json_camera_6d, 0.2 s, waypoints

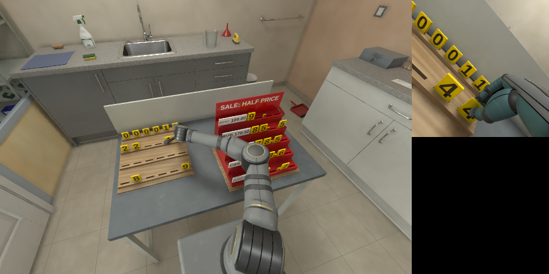R -155 -7 909, -8 50 86, -27 -85 46, 3, tips 12 32 105, 18 47 106, 3 47 106. Base. Head -17 46. Camera 699, 0 -70 -72
{"arm": {"position": [-0.155, -0.007, 0.909], "rotation": [-0.960, 0.197, -0.201, -0.270, -0.845, 0.461], "gripper": 0.003, "thumb": [0.012, 0.032, 0.105], "index": [0.018, 0.047, 0.106], "middle": [0.003, 0.047, 0.106]}, "base": [0.000, 0.000, 0.000], "head": [-0.288, 0.799]}

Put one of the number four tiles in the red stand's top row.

{"arm": {"position": [-0.151, -0.023, 0.889], "rotation": [-0.957, 0.208, -0.201, -0.280, -0.842, 0.462], "gripper": 0.000, "thumb": [0.013, 0.038, 0.103], "index": [0.018, 0.045, 0.104], "middle": [0.003, 0.045, 0.105]}, "base": [0.000, 0.000, 0.000], "head": [-0.290, 0.799]}
